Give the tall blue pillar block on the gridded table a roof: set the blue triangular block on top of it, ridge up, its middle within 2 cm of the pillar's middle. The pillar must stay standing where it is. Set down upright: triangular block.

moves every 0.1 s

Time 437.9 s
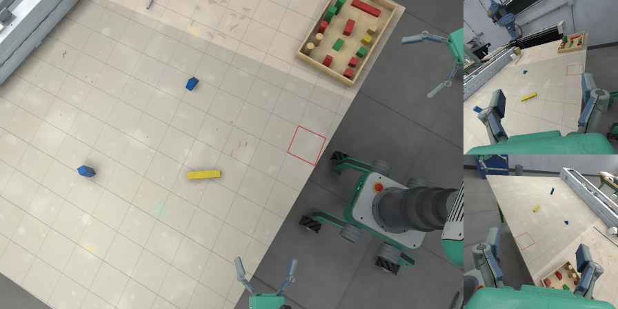C580 R607682327417549472464492593116e707672404 L523710219501522598598518495116e579633164

R501499500 L501498500
B503502497
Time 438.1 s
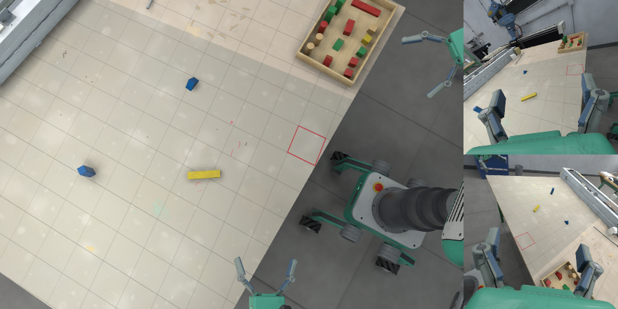C580 R607682327417549472464492593116e707671404 L523710219501522598598518495116e579633164

B511505491
R500499500 B523511482
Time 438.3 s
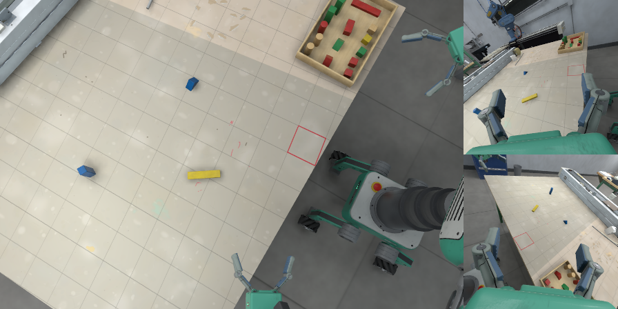C580 R606681328417549473465492593116e707671404 L520709223503522597598518493116e576633166

L498501500 B534516474
B543520466
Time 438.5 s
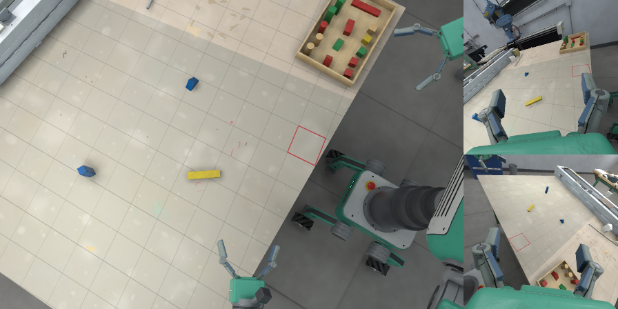C580 R600682333416549477469492595116e705672403 L510709230507522597598518489116e565634170

B551523460
B556526456
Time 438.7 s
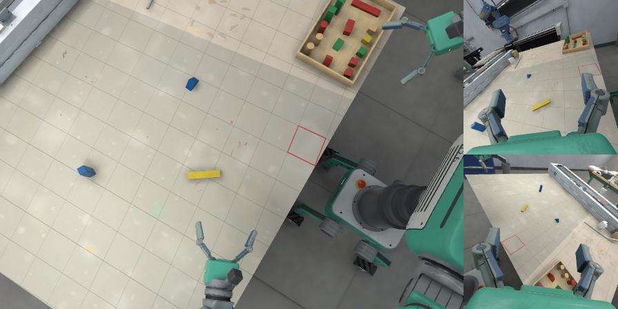C580 R593682337415549482475492597116e702671402 L496709241513522597597518483116e549634177

B559526454
B559526453
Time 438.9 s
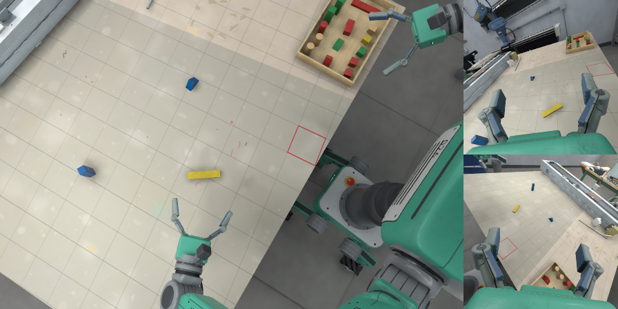C580 R585682343414549488482492598116e699671401 L482710254520522595596517476116e530634187

B558525454
B553523458
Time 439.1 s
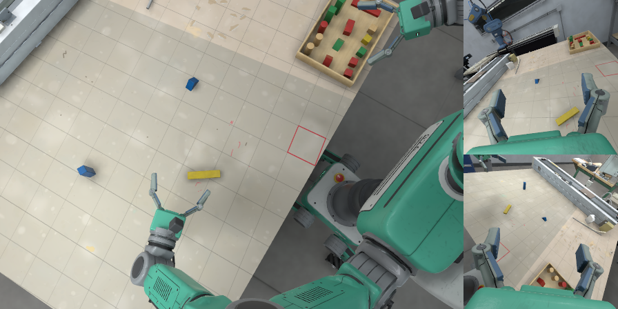C580 R578682350413549494489492599116e695672400 L469710268526522594594517470116e513634198

B546520464
B537517471
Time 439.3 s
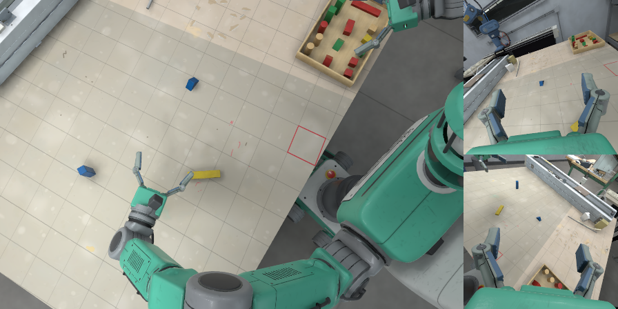C580 R573682356413549498494492599116e693672399 L460710280531522592592517465116e500633208

B526512479
B514507488
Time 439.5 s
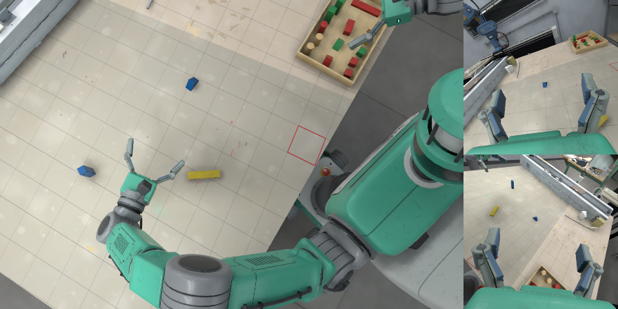C580 R570682359413549501496492600116e692672399 L455710286534522591591517462116e492633215

hold
hold
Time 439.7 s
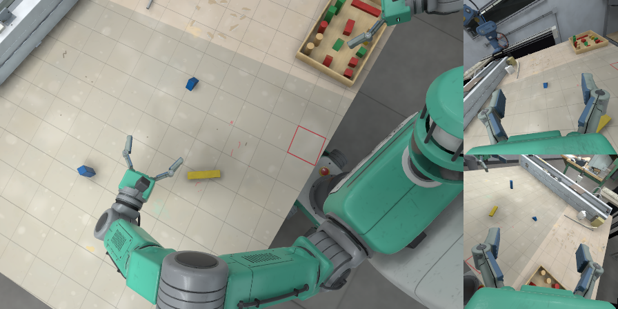C580 R571682359413549501497492600116e691672399 L455710286534522591591517462116e490633216

hold
hold
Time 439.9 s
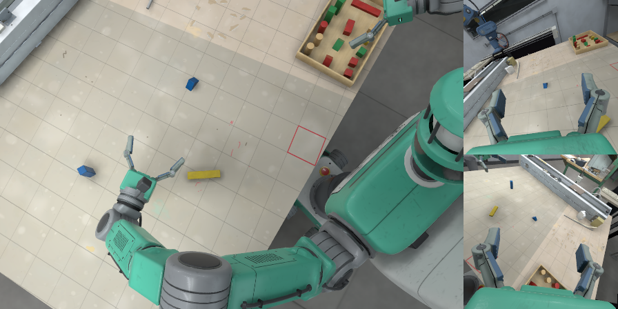C580 R571682360413549501497492600116e691672399 L456709286534522591591518462116e490633216

hold
hold
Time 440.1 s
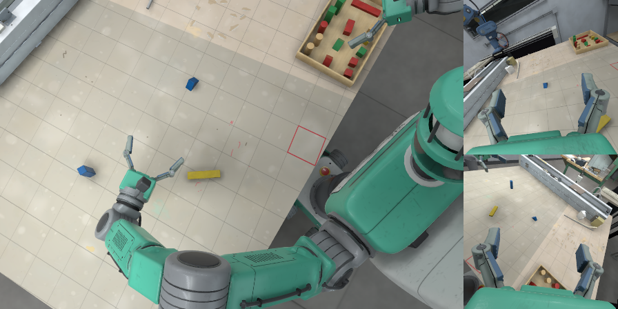C580 R571682359413549501497492600116e691672399 L456710286534522591591517462116e490633216

hold
hold
hold
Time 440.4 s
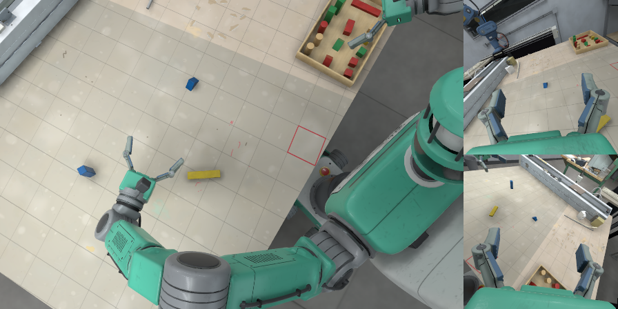C580 R571682359413549501497492600116e691671399 L456710286534522591591517462116e490634216

L502504508498500501460
L503511518496501501460
